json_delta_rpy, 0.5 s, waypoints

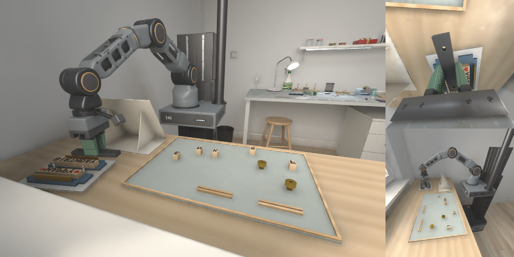R 633 -63 87, 0 1 -100, 98 19 0, 25. Base. Camera 996 361 312, -89 -31 -33, -32 95 -1

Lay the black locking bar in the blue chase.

{"arm": {"position": {"x": 26.1, "y": -87.9, "z": -15.4}, "rotation": {"roll": -0.4, "pitch": -0.1, "yaw": -0.8}, "grip": 0.00}}
